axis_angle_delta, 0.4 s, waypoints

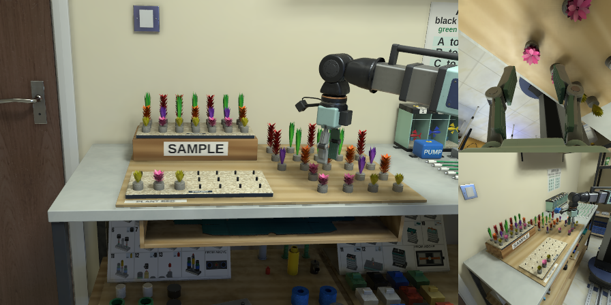R 452 -389 107, 1 0 -100, -70 -71 0, 48. Base. Camera 836 690 445, -11 -95 -29, -99 11 3

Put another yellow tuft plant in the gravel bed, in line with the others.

position: -13.2 -0.1 -3.2; rotation: -0.09 0.99 -0.05 0.4
base: 0.0 0.0 0.0
